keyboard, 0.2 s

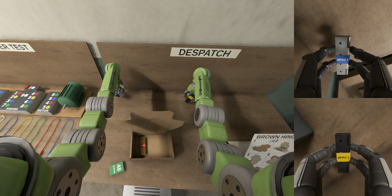R 346 703 533, 5 100 5, -70 0 72, 25, tips 18 -20 146, 18 22 146, -18 21 146, -18 -20 146. L -232 701 580, -6 100 4, -54 0 -84, 25, tips 18 20 146, 18 -21 146, -18 -21 146, -18 20 146. Base. Camera 1560, 0 80 60, 100 0 0

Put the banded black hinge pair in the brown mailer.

R> r39 s1 x14 L> a4 r39 s2 x15
